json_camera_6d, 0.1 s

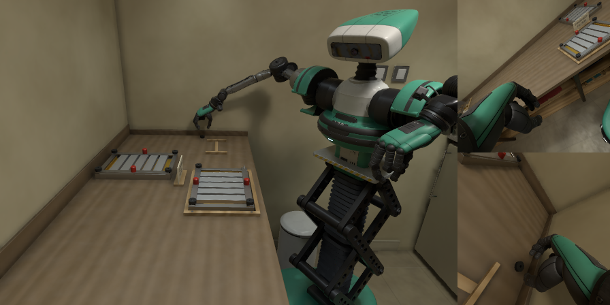R -145 -148 1664, -5 78 62, -100 -1 -7, 38, tips 15 20 124, 24 74 125, 7 73 125, -10 40 66, -22 39 59. L 357 52 658, -1 92 39, 100 0 5, 16, tips 15 -31 125, 23 -61 126, 7 -62 126, -10 -40 66, -21 -39 59. Base. Camera 573, 3 -93 -38
{"right": {"position": [-0.145, -0.148, 1.664], "rotation": [0.054, 0.624, -0.780, -0.997, -0.008, -0.074], "gripper": 0.038, "thumb": [0.015, 0.020, 0.124], "index": [0.024, 0.074, 0.125], "middle": [0.007, 0.073, 0.125], "ring": [-0.010, 0.040, 0.066], "little": [-0.022, 0.039, 0.059]}, "left": {"position": [0.357, 0.052, 0.658], "rotation": [-0.044, -0.386, 0.922, 0.999, -0.003, 0.047], "gripper": 0.016, "thumb": [0.015, -0.031, 0.125], "index": [0.023, -0.061, 0.126], "middle": [0.007, -0.062, 0.126], "ring": [-0.010, -0.040, 0.066], "little": [-0.021, -0.039, 0.059]}, "base": [0.000, 0.000, 0.000]}

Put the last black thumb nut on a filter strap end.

{"right": {"position": [-0.148, -0.145, 1.672], "rotation": [0.019, 0.630, -0.777, -0.999, -0.018, -0.039], "gripper": 0.038, "thumb": [0.015, 0.020, 0.124], "index": [0.024, 0.074, 0.125], "middle": [0.006, 0.073, 0.125], "ring": [-0.010, 0.040, 0.066], "little": [-0.021, 0.039, 0.059]}, "left": {"position": [0.358, 0.052, 0.658], "rotation": [-0.044, -0.386, 0.921, 0.999, -0.004, 0.046], "gripper": 0.016, "thumb": [0.015, -0.031, 0.125], "index": [0.023, -0.061, 0.126], "middle": [0.007, -0.062, 0.126], "ring": [-0.010, -0.040, 0.066], "little": [-0.021, -0.039, 0.058]}, "base": [0.000, 0.000, 0.000]}
